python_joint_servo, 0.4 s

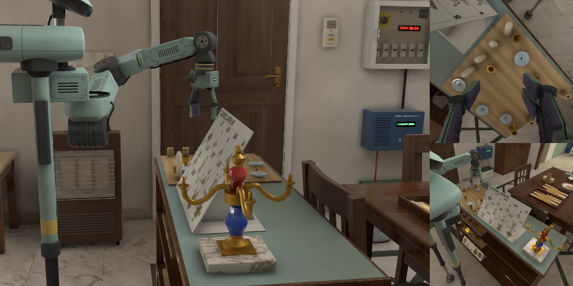R joints -79 110 67 103 63 106 110, 627 162 226, 0 -1 -100, -61 79 -1, 69. Torso joints 618. Base. Camera 139 -1622 515, 28 94 -21, 96 -28 2
arm.servo_j([-1.374, 1.927, 1.166, 1.794, 1.103, 1.854, 1.917])
arm.gripper.move(0.069)
torso.move(0.618)
base.move(0.000, 0.000, 0.000)

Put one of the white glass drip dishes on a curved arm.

arm.servo_j([-1.256, 1.871, 1.333, 1.515, 1.276, 1.810, 2.030])
